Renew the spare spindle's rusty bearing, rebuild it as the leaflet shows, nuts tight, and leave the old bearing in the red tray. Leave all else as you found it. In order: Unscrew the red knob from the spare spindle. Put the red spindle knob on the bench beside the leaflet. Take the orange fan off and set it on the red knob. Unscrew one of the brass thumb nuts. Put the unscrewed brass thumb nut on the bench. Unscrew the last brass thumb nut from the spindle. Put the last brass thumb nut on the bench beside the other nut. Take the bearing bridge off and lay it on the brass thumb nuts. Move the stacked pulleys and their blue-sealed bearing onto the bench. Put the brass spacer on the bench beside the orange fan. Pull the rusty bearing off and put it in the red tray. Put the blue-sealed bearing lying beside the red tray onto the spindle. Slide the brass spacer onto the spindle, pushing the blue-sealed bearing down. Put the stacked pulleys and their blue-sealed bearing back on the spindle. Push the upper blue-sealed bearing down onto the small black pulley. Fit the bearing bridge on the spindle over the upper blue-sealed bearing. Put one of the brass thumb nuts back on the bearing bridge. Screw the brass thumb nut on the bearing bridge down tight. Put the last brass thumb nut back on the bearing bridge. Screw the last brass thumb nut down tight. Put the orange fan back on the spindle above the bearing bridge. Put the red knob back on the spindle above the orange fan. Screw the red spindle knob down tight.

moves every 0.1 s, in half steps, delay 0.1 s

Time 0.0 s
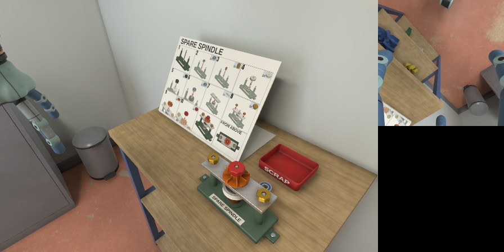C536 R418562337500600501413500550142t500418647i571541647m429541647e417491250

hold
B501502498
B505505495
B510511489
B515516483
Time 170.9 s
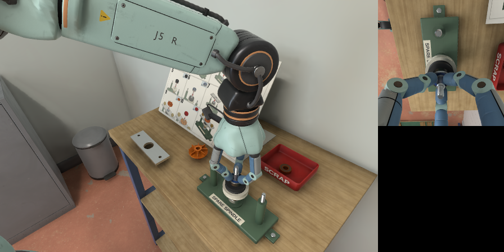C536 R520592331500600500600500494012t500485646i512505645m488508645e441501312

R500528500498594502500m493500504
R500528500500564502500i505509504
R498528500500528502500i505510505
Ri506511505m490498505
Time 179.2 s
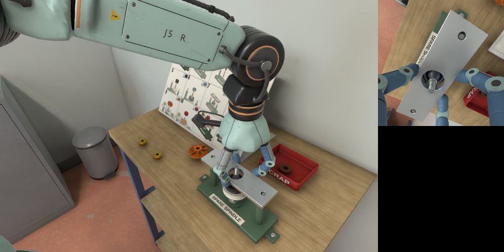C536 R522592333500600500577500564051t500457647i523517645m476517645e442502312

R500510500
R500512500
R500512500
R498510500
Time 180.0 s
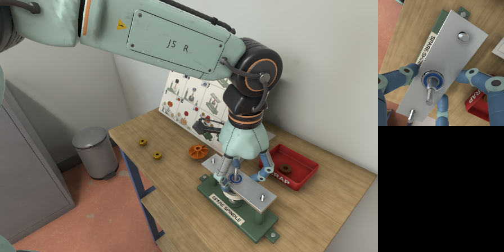C536 R522596333500600500577500564051t500457647i523517645m476517645e444503313

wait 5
R498500500t500513498i499492499m501493499
Rt500502500i500499500m500499500
Rt500498500i502501500m498501500
Rt500496500i504501500m496501500
Rt500493499i511504500m489504500
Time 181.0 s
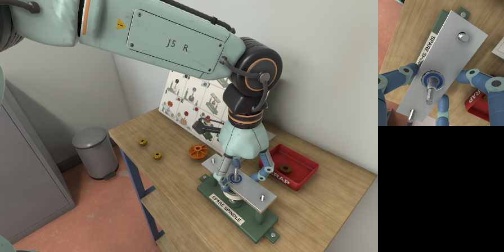C536 R522595333500600500577500564054t500455647i524519645m475519645e443503313

Ri516505501m485505501
Rt500499500i516504501m486504501
Rt500505500i508502501m493502501
R502490500i502500500m498500500
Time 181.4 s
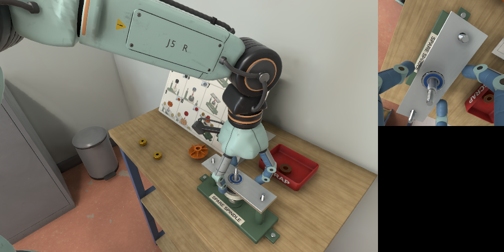C536 R522596333500600500577500564077t500450647i539523646m461523646e443503313

R502462500502500498500m501499500
R498438500
R496428500500496500500i499499500
R487438510500488502500
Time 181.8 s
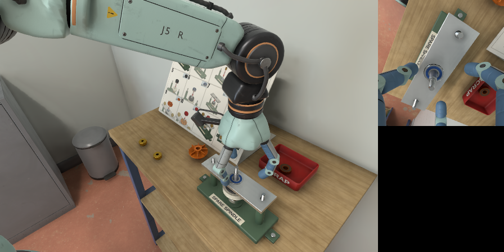C536 R522586333501600501577499564074t500455647i540523646m461523646e440501312

R467464526500474500500
R443490543500464500500
R424510558500460500500
R419522564500460500500
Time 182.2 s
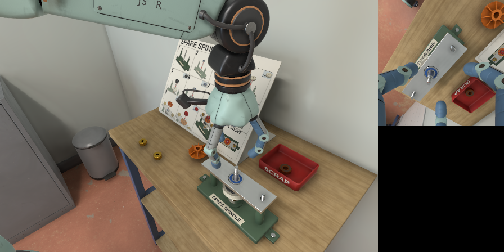C536 R513580340501600500562499579074t500455647i539522646m461523646e431497312

R414530567500458500500
R415536565500460502500
R419542562500460502500
R421550562500460502500
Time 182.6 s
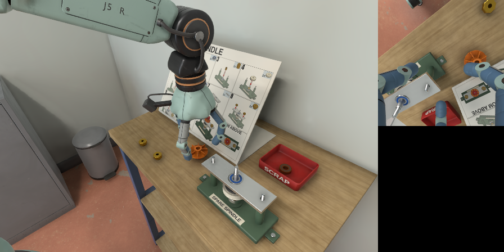C536 R495587354501600500535500594074t500455647i539522646m461523646e424494313

R425556560502460500500
R426558557502460500500
R426558555500460502500
R430556553500462502500
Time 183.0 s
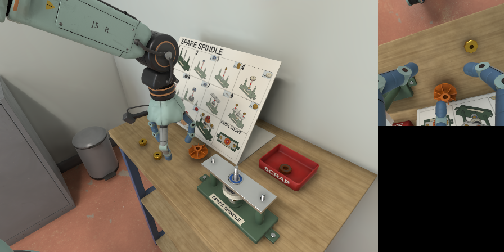C536 R478599367501600500506500600074t500455647i539522646m461523646e422494316

R443546543502468502500
R463532529502476500500
R484514514
hold
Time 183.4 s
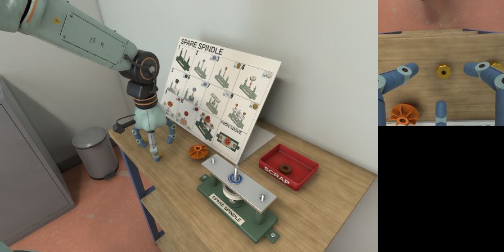C536 R468608375501600500484500599074t500455647i539522646m461523646e422495320

R500500500500500502500
hold
hold
R500516496
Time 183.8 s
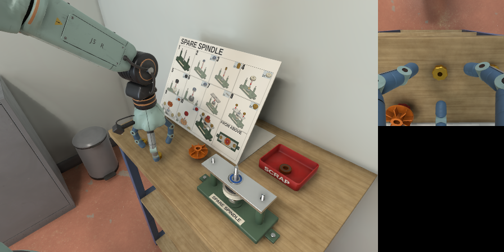C536 R468608375500600501484500599074t500455647i539522646m461522646e422495320

R499534494
R500534496
R500524500
R500512500
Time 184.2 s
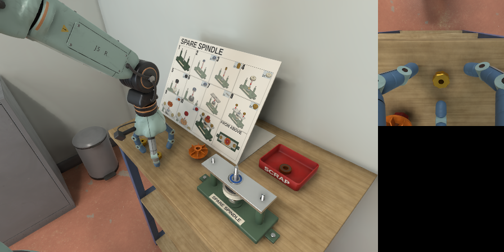C536 R467614375500600501484500599074t500455647i539522646m461522646e425497322

hold
hold
Rt500506500i495497500m505497500
Rt500512500i490494500m510494500
Rt500512500i490494500m510494500
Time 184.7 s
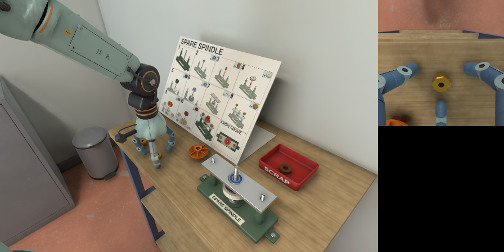C536 R467615375500600501484499599069t500458647i537521646m463521646e425497323

Rt500512500i490494500m510494500
Rt500512500i490494500m510494500
Rt500512500i490494500m510494500
Rt500512500i490494500m510494500
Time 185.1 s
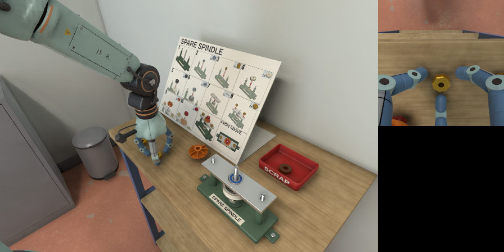C536 R467615375500600501484499599040t500473647i525514647m475514647e425497323

Rt500512500i490494500m510494500
Rt500505500i490495500m509495500
Ri499500499m501499499
Rt500506496i493496495m508495495
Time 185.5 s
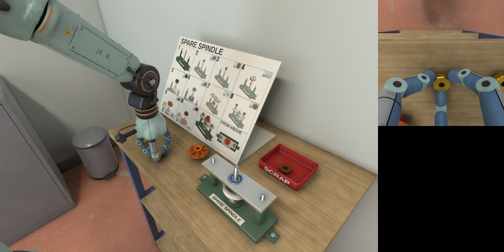C536 R467615375500600501484499599023t500482648i517510648m482510648e425497322

Rt500513494i487493492m514492492
R500498500t500516492i482490490m519489489
R502486500498498500500t500514493i483490491
R506472497500492500500m519489489
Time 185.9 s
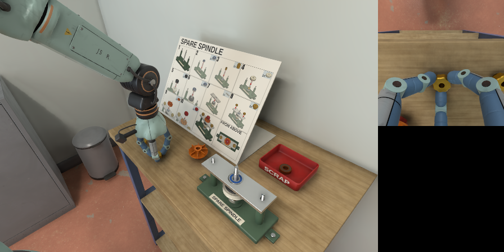C536 R467614375500600500483500599021t500484646i516509646m482510647e424497322

R522454483500466500500
R544436468500440500500
R561432456500426502500
R570434449500424502500
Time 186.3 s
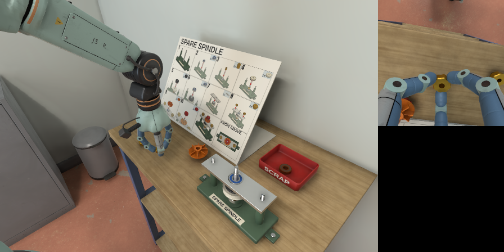C536 R474603370500600500454500589020t500484646i516509646m482510647e422494317

R572438447500424500500
R574438447500424500500
R578442444500424500500
R577452442500426498500
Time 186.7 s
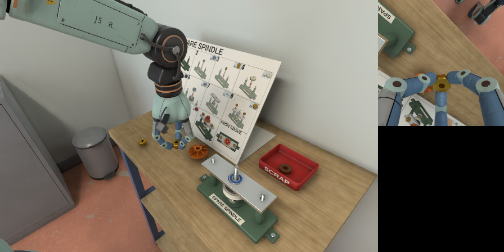C536 R490589358499600500413499550020t500484646i516509646m482510647e424494313

R579464442502424498500
R574480445500426500500
R552504461500446500500
R530520480500468498500
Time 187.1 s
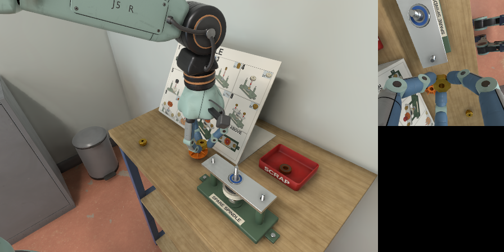C536 R506583346499600500400499499020t500484646i516509646m482510646e431496313

R513516490500484498500i484492491
hold
R498502500
hold
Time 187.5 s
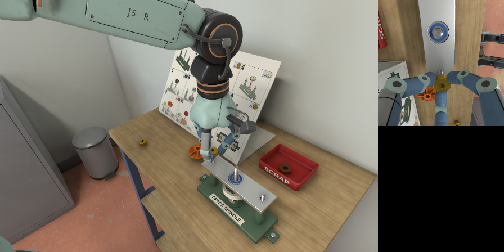C536 R509586344500600500401500488020t500484646i516509646m482510647e432497313

hold
R502504502
R502508502498500500500
R500510502
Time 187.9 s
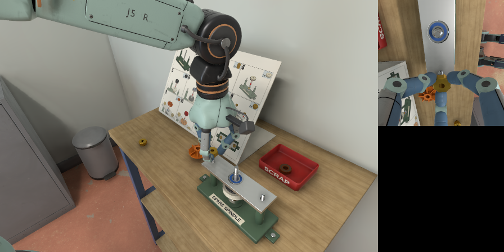C536 R509587344500600500401500488020t500484646i516510646m482510647e433497313

R500510502
R500512500
R500514500
R498512500
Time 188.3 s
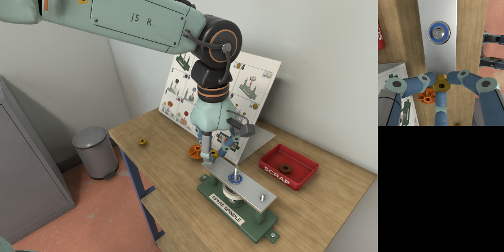C536 R509589344500600499401500488020t500484646i516509646m482510647e433498314

R498510500
hold
R500500500
hold
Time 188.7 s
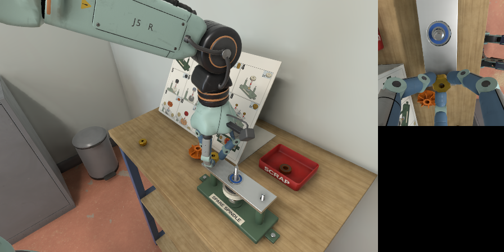C536 R509590344500600500401500488020t500483646i516509646m483510646e434498314

R498500502
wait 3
R498500502500502500500
R498500502500522500500
R498500500500548500500
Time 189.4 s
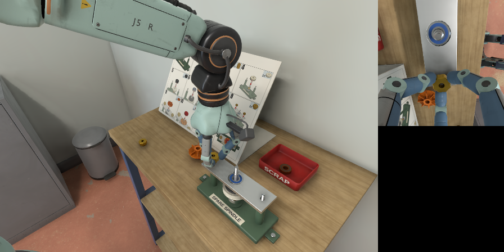C536 R509590344500600500400500495020t500483646i517509646m483510646e433498314

R498500500500580500500t499514493i483493492
R498500500500604500500
R498500500500614500500
R496500502498616500500
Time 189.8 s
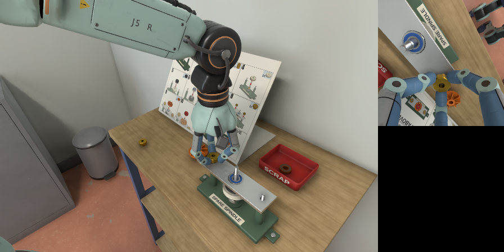C536 R509590344500600500419500559020t500484646i517509646m483510646e433498314

R496502502498618500500
R498502502500618500500
R498500502500620500500
R498502502500616500500
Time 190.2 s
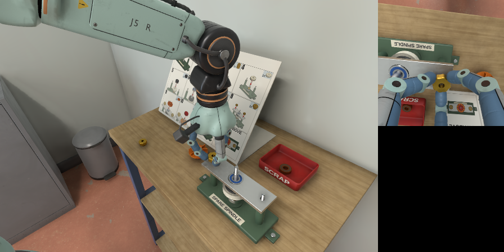C536 R509590344500600500495500600020t500483646i517509646m483510646e433498314

R498502502500614500500
R498502502500616500500
R498502502498614500500
R498502502498614502500t499514493i483494492m518488489
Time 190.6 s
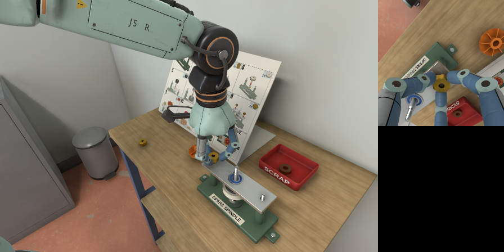C536 R508590344501600500572500569020t500484646i516509646m483510646e433497314

R500502502500614500500
R500502502500616500500
R500502502500614500500
R500502502500618500500
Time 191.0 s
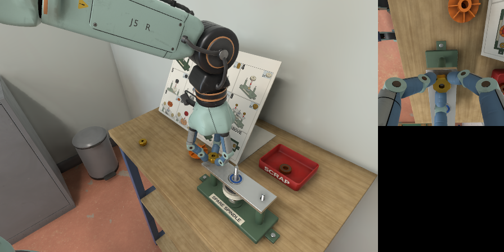C536 R508590345500600500600500490020t500484646i516510646m482510646e433498314

R500502500498616500500
R500502500498616500500
R500502500500616500500
R500502500500614500500
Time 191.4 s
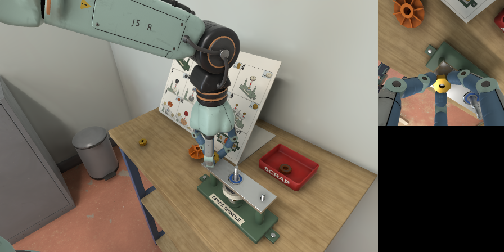C536 R509591345500600500558500418020t500484646i516510646m482510646e433498314

R500502500498616500500t499513494i484492492
R500502500498616500500
R500502498500618500500
R498502498500618500500
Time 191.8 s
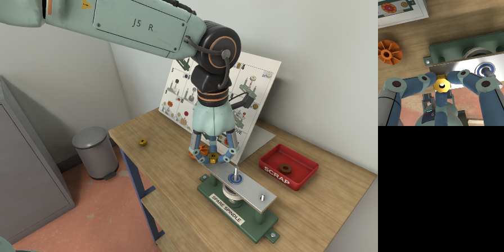C536 R509591345500600500475500403020t500484646i516509646m483510646e434498314

R498502500498616500500
R498502500498608500500
R498502500500568500500
R498502500500524500500
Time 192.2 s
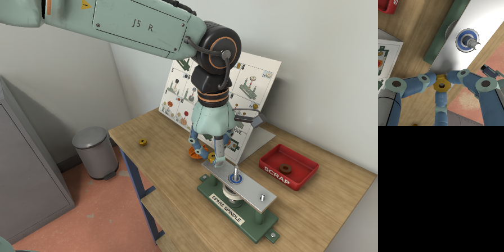C536 R509591344500600500418501443020t500484646i517509646m483510646e433498314

hold
hold
R500500500500500500500
hold
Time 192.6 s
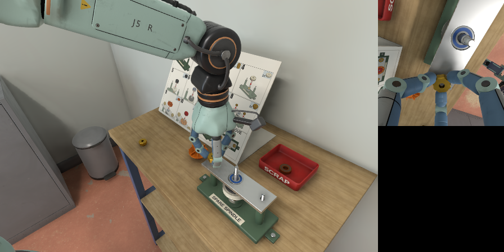C536 R509591344501600500416501445020t500484646i517509646m483510646e433498314

hold
hold
R500500500
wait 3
Rt499513494i484494492m517489490
R498502500500492500500t500506497i492497497m509494496
R496502502500478502500t500499500i501500500m500500501
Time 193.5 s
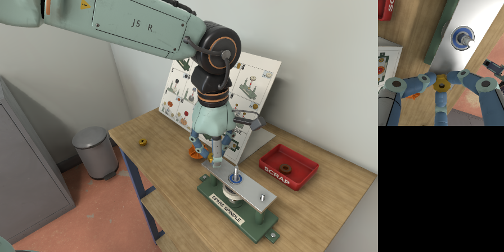C536 R509591344501600500418501443021t500484646i516510646m482510646e433498314

R496502500500440502500t500498500i502501500m498501500
R496504500500402500500t500496500i504502500m497503500
R496502500502384500500t500492500i506503500m494504500
R498500500502384500500t500492499i505503500m495503500
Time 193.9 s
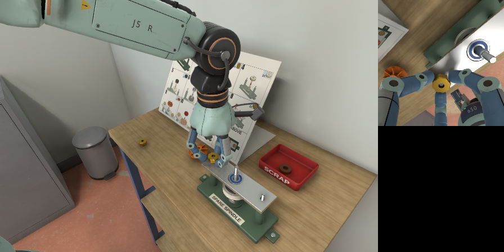C536 R509591344500600500467500406029t500478647i520511646m479512646e433498314

R500500500500382500500t500495500i503502500m498501500
R500500500500382500500
R500500500502382500500
R500500500502382502500
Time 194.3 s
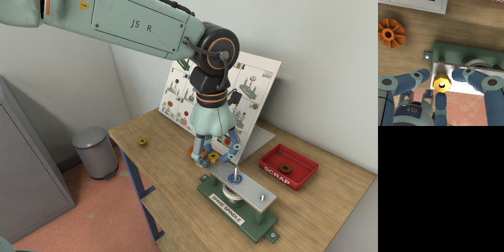C536 R509591344500600500552500415037t500473646i523513646m477513646e433498314

R500500500500382500500
R500500500500380500500
R500500500502380500500
R500500500502382502500
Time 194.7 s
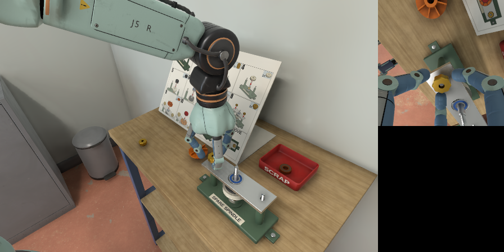C536 R509591344500600500599500486037t500473646i523513646m477513646e433498314

R500500500500380500500
R500500500500382500500
R500500500502382500500
R500500500502382500500
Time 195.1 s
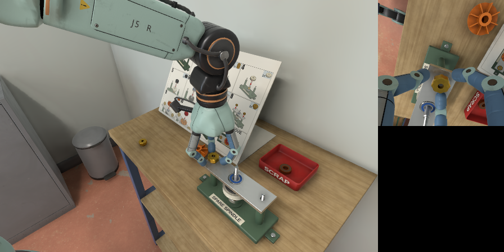C536 R509591344500600500573500569037t500473646i523513646m477513646e433498314

R500500500500384500500
R500500500500380500500
R500500500500380500500
R500500500500382500500
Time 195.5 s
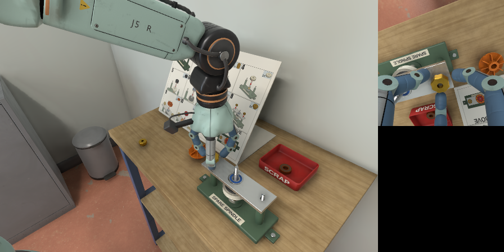C536 R509591344500600500494500600037t500473646i523513646m477513646e433498314

R500500500500380500500
R500500500502382500500
R500500500502380500500
R500500500500382500500
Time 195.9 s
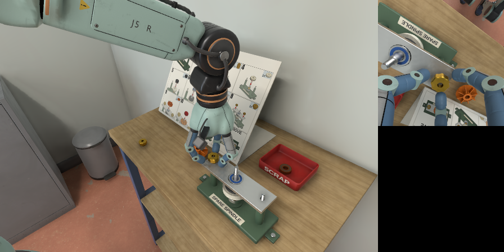C536 R509591344500600500418500558037t500473646i523513646m477513646e433498314

R500500500500384500500
R500500500500390500500
R500500500500432500500
R500500500500476500500
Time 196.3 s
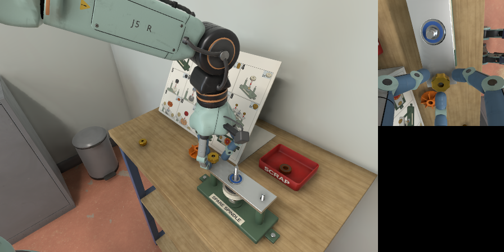C536 R509591344500600500401500488037t500473646i523513646m477513646e433498314

hold
hold
R500500500500508500500t500506500i496498500m505498500
R500500500500522500500t500512500i490495500m510495500
